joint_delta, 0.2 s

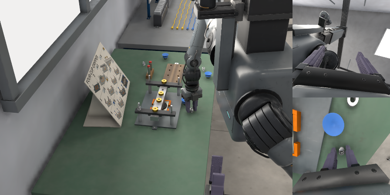R joints 17 100 -95 103 -12 -3 -16, 86 -595 20, 0 0 -100, -96 -26 0, 28. L joints -42 8 16 133 6 95 24, 176 293 479, -10 -30 95, 20 93 32, 94. Torso joints 568. Base. Camera 378 992 1191, -3 -83 -56, -100 7 -4

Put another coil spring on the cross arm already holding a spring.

R500500499499501501500472 B500500500
